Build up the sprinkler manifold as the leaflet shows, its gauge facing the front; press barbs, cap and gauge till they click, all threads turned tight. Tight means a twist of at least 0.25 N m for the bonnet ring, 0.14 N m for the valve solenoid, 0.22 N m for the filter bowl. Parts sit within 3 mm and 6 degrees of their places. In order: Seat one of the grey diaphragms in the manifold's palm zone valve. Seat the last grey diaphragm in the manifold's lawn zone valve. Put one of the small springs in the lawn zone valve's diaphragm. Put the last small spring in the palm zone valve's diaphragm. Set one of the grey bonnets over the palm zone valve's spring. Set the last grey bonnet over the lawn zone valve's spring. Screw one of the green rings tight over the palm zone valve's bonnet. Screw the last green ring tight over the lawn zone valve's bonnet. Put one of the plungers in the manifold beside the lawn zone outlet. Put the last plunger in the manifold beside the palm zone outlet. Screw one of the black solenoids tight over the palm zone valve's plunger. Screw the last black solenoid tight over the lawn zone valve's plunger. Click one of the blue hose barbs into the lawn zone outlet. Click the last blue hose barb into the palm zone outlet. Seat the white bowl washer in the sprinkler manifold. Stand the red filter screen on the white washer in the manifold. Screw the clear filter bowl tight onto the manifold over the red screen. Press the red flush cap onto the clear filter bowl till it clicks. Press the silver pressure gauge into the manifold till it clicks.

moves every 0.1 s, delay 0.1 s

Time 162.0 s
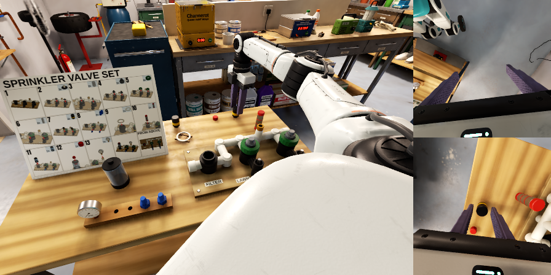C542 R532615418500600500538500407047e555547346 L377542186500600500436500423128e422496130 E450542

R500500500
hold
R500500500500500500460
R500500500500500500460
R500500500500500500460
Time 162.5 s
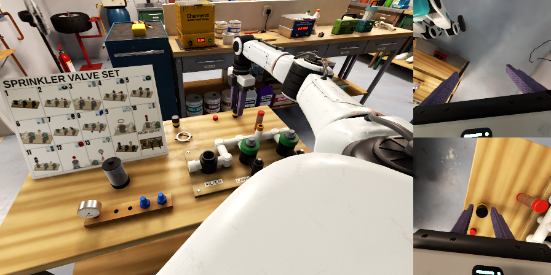C542 R532616418500600500538500407035e555548346 L377542186500600500436500423128e422496130 E450542

R500500500500500500465
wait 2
R500499500
R501493498500498500500
R502485494500496500500
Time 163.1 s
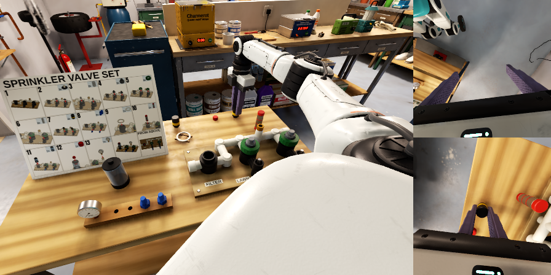C542 R532616418500600500538500408028e555547346 L377542186500600500436500423128e422496130 E450542

R504478485500491500500
R507474474500486500500
R511471465499481501500
R514470460499479501500
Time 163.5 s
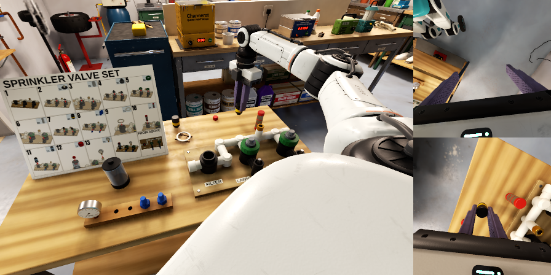C542 R534606409500600501553501415028e567545344 L377542186500600500436500423128e422496130 E450542

R515471458499478500500
R516473457498478500500
R518474457498478500500
R520476456499478500500
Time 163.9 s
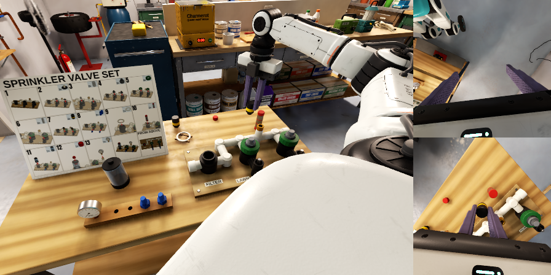C542 R541593391500600501578501437028e586539335 L377542186500600500436500423128e422496130 E450542

R521478456499478500500
R523480456498478500500
R525484456498478500500e529494466
R527489456499478500500
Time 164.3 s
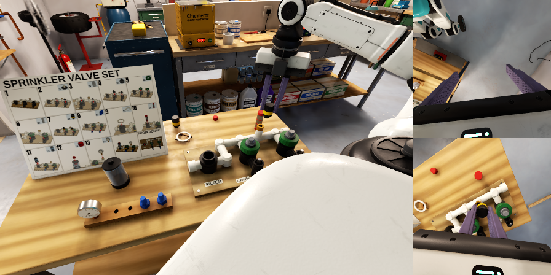C542 R551584372500600501594500467028e601534321 L377542186500600500436500423128e422496130 E450542

R530495457499478501500
R532502458498479500500e525488450
R531511464499484500500e520488450
R528518471499490500500e515496456
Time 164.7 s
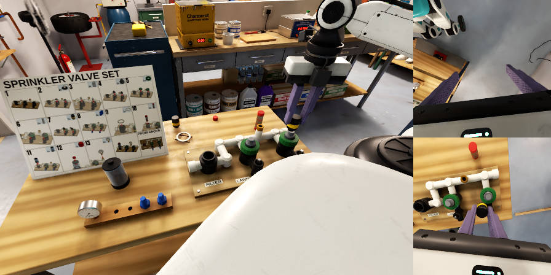C542 R564583354500600501600500498028e613530302 L377542186500600500436500423128e422496130 E450542

R520522481
R512522491
R505513497
R501504499
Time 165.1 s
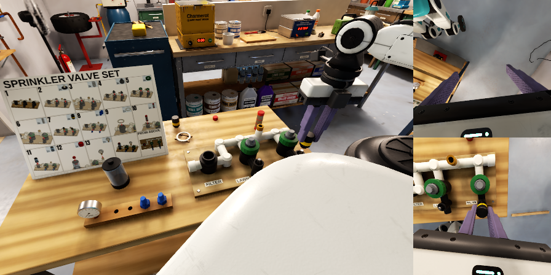C542 R572593347500600500600500504028e618530287 L377542186500600500436500423128e422496130 E450542

hold
hold
R500506500
R499512500
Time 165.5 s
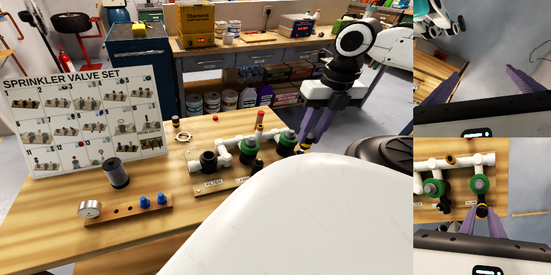C542 R572593346500600500600500504028e618530287 L377542186500600500436500423128e422496130 E450542

R499514500
R499513500
R500508500
hold
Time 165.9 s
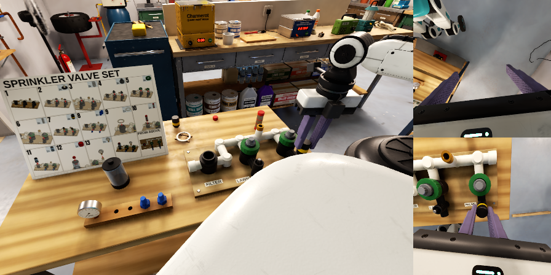C542 R572599346500600500600500503028e618530287 L377542186500600500436500423128e422496130 E450542

hold
hold
R500501500500522500500e501502499
R500501500500545500500
R500501500500553500500
